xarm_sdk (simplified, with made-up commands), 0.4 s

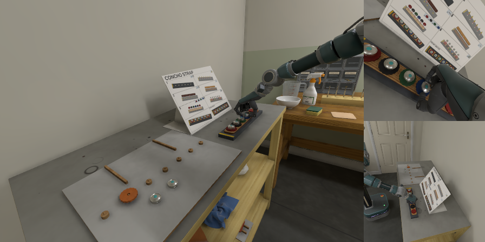R 401 -647 25, 0 0 -100, 98 -21 0, 18, tips 17 23 107, 17 68 108, 6 45 62, -10 42 56, -22 42 51. Base. Camera 283 194 352, 47 -80 -37, -88 -47 -9
arm.set_servo_cartesian([401.5, -647.1, 25.0, 179.9, -0.2, 77.8])
arm.set_gripper_position(163)
arm.move_thumb(16.8, 23.4, 106.8)
arm.move_index(17.5, 68.3, 107.5)
arm.move_middle(6.4, 45.4, 62.4)
arm.move_ring(-10.4, 42.2, 55.9)
arm.move_little(-22.1, 41.8, 50.5)
base.move(0.0, 0.0, 0.0)

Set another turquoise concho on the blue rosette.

arm.set_gripper_position(234)
arm.move_thumb(16.1, 19.8, 106.8)
arm.move_index(16.0, 77.6, 107.4)
arm.move_middle(6.4, 44.0, 72.4)
arm.move_ring(-10.4, 40.1, 63.6)
arm.move_little(-21.3, 39.9, 55.8)
base.move(-0.1, -0.1, 0.0)
